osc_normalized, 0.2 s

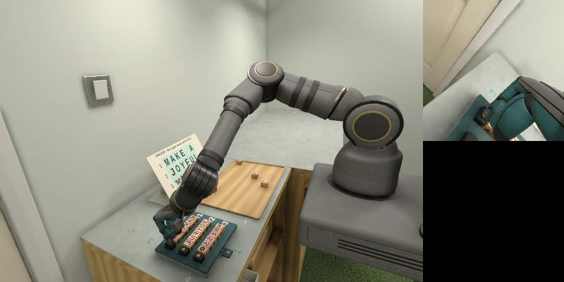R 472 267 44, 0 0 -100, 100 -1 0, 0, tips 18 37 68, 15 38 104, 5 37 63. Base. Camera 126 595 452, 49 -81 -31, -87 -49 -7

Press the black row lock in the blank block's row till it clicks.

[-0.066, 0.000, 0.077, 0.000, 0.000, 0.000, 1.00, 0.000, 0.000, 0.000, -0.001, 0.008, 0.002, 0.000, 0.000, 0.000, 0.000, 0.000, 0.000]
